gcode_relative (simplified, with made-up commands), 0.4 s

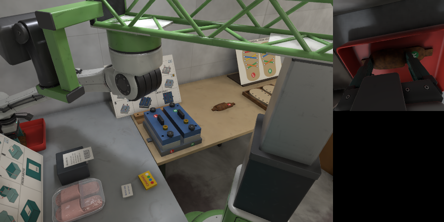R 968 101 -6, 0 0 -100, 77 -63 0, 83. Base. Camera 16 479 717, 34 -74 -58, -91 -42 1

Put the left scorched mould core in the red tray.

G91 G1 X-6.0 Y-7.2 Z47.3 A0.0 B0.1 C-1.7 S82.8
